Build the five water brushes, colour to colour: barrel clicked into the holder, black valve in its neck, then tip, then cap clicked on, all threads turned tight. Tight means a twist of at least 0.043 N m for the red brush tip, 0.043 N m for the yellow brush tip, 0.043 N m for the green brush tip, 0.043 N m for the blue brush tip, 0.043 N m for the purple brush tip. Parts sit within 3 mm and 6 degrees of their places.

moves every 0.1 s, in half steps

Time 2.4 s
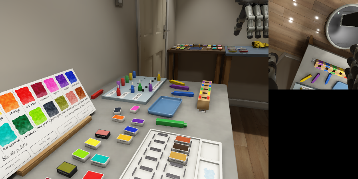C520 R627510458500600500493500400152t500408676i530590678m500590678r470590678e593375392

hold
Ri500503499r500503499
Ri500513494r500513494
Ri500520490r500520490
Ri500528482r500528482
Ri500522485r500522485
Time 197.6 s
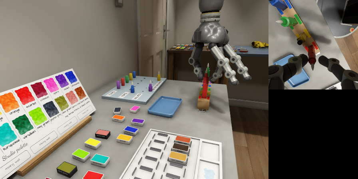C520 R566542405503600496562495421023t500476676i530622660m500522678r470618663e610385412

R501500502500390500500r500508493
R500500500500398500500t500504500i500502498m500496500
R500500500500438500500t500505500m500495500r500503497
hold
R502500499500502500500t500499500m500495500
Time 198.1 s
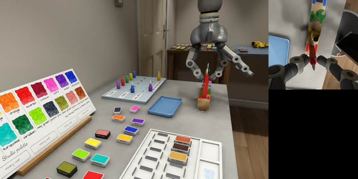C520 R566542405505600498595495470015t500479676i530622659m500518678r470624657e611387417

R502500499500508500500m500495500
R500500500500514500500t500501500m500499500
R500500500500526500500t500508498i500501499m500493497r500498502
R500502500500558500500t500514495i500497502m500486493r500494505e492494481
R500502500500592500500t500516494i500493506m500480491r500493506
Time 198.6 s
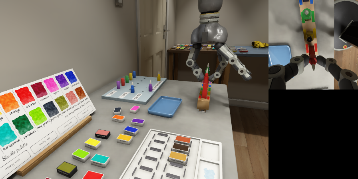C520 R566542405504600497579495439012t500480675i530619662m500516677r470621660e610386415

R499500498500606500500i500492506r500492506
R502502499500606500500i500494505m500480491r500492506
R502502499500606500500i500495504r500492506
R500500500500606500500i500494504r500492505
R500500500500606500500i500496503r500492505
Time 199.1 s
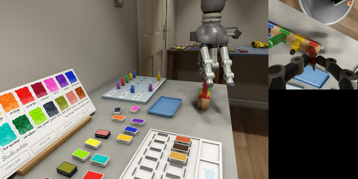C520 R566542405499600495487495401011t500481675i530607671m500516677r470609668e608384408

R500500500500606500500r500492505
R500500500500606500500r500492505
R500502500500606500500r500492505
R500500500500606500500r500492504
R500500500500600500500t500510496m500485494r500496502
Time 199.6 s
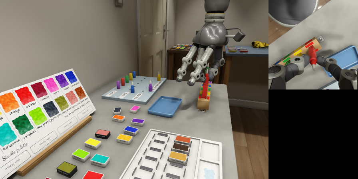C520 R566542405495600498409495459011t500481675i530607671m500516677r470598675e606382398

R500500500500562500500t500504499m500495498r500502499
R500500500500514500500t500499500m500501500r500505497
R500500500500458500500t500498500m500502500
R500500500500414500500t500497500m500503500e508504527
R500500500500398500500t500497500
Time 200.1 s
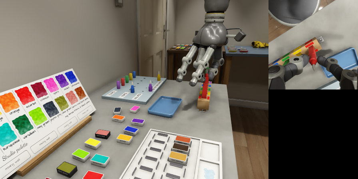C520 R566543405496600497422495438018t500478676i530607671m500519678r470602673e606382398

R500500500500396500500
R500498500500398500500m500502500r500502499
R501498502500398500500i500508494r500511494
R500500500500398500500i500511492m500502500r500517489
R500500500500398500500t500499500i500509493r500517488
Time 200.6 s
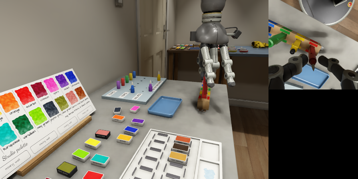C520 R566542405500600495510495401022t500476676i530613667m500521678r470614665e609384408

R500500500500398500500r500512491e501508525
R500500500500406500500t500504500i500510491m500496500r500508493
R500500500500444500500t500505500
Ri500507494m500496500r500502498
R502500499500502500500t500499500m500496500
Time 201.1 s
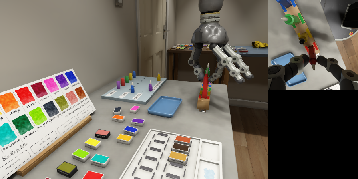C520 R566542405503600496560495420016t500479676i530624657m500518678r470625657e609385413

R502500499500506500500m500496500
R500500500500514500500t500504499i500499501m500497499r500499501
R500500500500526500500t500510497i500494505m500490496r500494505
R500502500500554500500t500515495i500493506m500482492r500493506
R500502500500584500500t500515494i500493506m500479490r500493506
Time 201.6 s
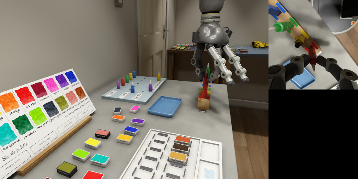C520 R566543405502600495531495405012t500481675i530620661m500516677r470620661e609385411

R499500498500596500500i500492506r500492506
R500500500500598500500i500492506m500479491r500492506
R500502500500598500500i500492506r500492506
R500500500500596500500i500492505r500492505
R500500500500596500500t500513495i500492505r500492505
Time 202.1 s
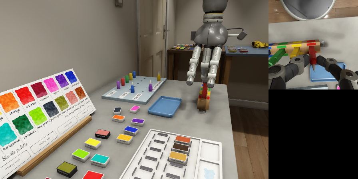C520 R566543405497600496441495420012t500481675i530608670m500516677r470608670e607383403

R500500500500590500500i500492505r500492505
R500500500500556500500i500492504r500492505
hold
hold
Ri500496502r500499500
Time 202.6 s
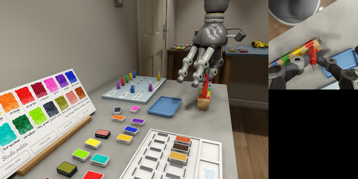C520 R566543405496600497417495444012t500481675i530599675m500516677r470599675e606382399

R500500500500504500500
R500500500500524500500
R500500500500542500500i500498501r500497501
R500500500500544500500
R500500500500536500500
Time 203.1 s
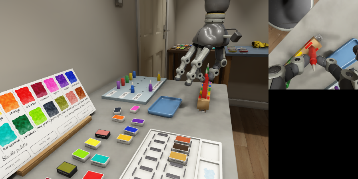C520 R566543405495600498405495470011t500481675i530595676m500516677r470597675e605382397

R500500500500520500500r500497501
hold
R500500500500502500500
hold
hold
Rt500510497m500484494
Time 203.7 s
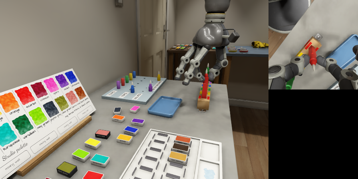C520 R566543405495600499403495476011t500481675i530595676m500516677r470594676e605382395

R500500500500496500500t500503499m500495498
R500500500500460500500t500499500m500501500e505500509
R500498500500420500500t500498500m500502500
R500498500500404500500t500497500m500503500
R501500502500404500500
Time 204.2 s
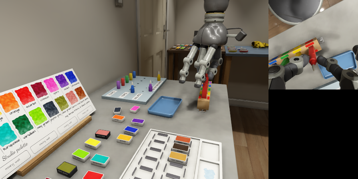C520 R566542405496600497427495432017t500478676i530595676m500518678r470594676e607382400

R500500500500404500500
R500500500500412500500t500504500i500530480m500497500r500531481
R500500500498448501500
Rt500505500m500496500
R500500500500502500500t500499500m500500501
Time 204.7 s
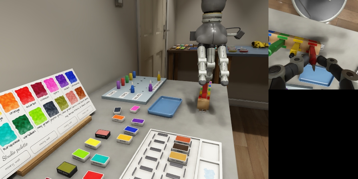C520 R566542405499600494478494403015t500480676i530622659m500518678r470622659e609384407

R499500498500506500500t500505498i500501500m500493497r500501500
R499500498500512500500t500510496i500493506m500484494r500493506
R500500500500524500500t500515494m500479491
R500500500500550500500i500490508r500490508
R500500500500574500500t500515494i500493505r500494505
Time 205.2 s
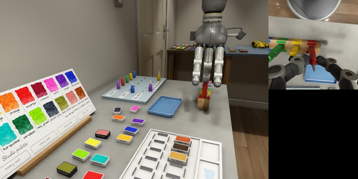C520 R566542405498600495457494410012t500481675i530614666m500516677r470613666e608383405

R500500500500582500500i500496503r500496503
R500500500500578500500i500498501
R499500502500548500500t500513495r500498501
R499500502500516500500
Ri500497502
